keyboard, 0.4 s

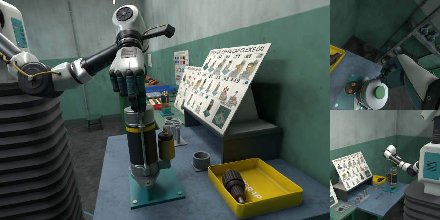R -68 107 468, 0 100 0, 3 0 -100, 6, tips 15 36 124, 24 56 125, 6 57 125, -10 43 56, -22 41 51. Base. Camera 361, -2 25 97, 100 7 0

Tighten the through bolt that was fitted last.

> a2 s1 q40 z11 thumb 1 -3 0 index 0 3 0 middle 0 4 0 ring 0 -2 7 little 0 -2 6
